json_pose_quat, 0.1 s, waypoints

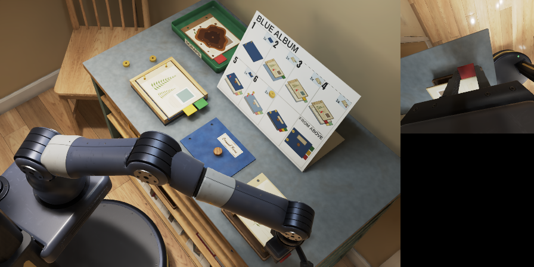R 206 -639 66, 0 -1 -100, -93 36 -1, 37. Base. Camera -197 -645 1196, 45 29 -84, 52 -85 -1
{"arm": {"position": [0.206, -0.639, 0.066], "rotation": [0.002, 0.564, -0.826, 0.007], "gripper": 0.037}, "base": [0.000, 0.000, 0.000]}

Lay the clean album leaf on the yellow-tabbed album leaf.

{"arm": {"position": [0.236, -0.573, 0.086], "rotation": [-0.002, 0.567, -0.824, 0.004], "gripper": 0.010}, "base": [0.001, -0.001, 0.000]}
